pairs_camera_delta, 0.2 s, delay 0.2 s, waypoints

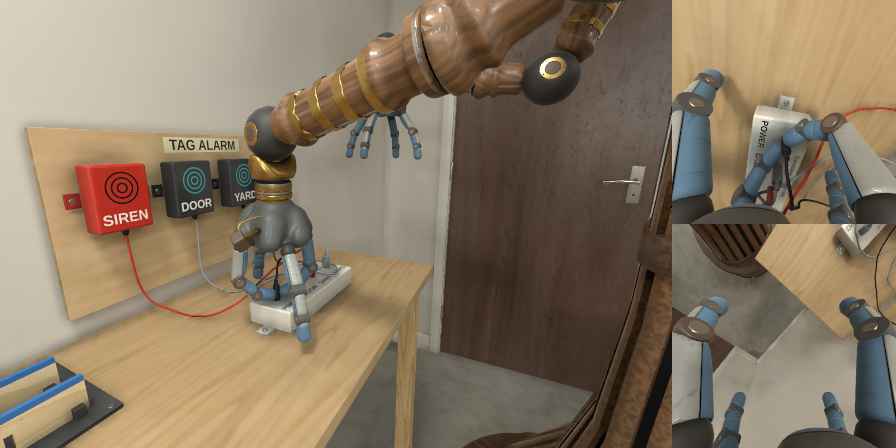R 135 -211 949, -1 98 22, -84 -13 53, 195, tips 0 -110 179, 109 0 179, 0 109 179, -109 0 179. L -106 132 573, -3 96 29, -87 12 -48, 6, tips 0 12 162, 115 0 177, 0 -14 162, -115 0 177. Base. Camera 302, -1 -97 -23

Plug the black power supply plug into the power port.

R: position x=-1 y=+0 z=+1 | L: position x=+1 y=+11 z=+3 rotation rx=+0.4 ry=+0.0 rz=+0.4 grip=-6 thumb thumb_x=+0 thumb_y=-22 thumb_z=-21 index index_x=+1 index_y=+0 index_z=+0 middle middle_x=+0 middle_y=+33 middle_z=-33 ring ring_x=-1 ring_y=+0 ring_z=+0 | base forward=-1 left=+1 turn_left=+0.0
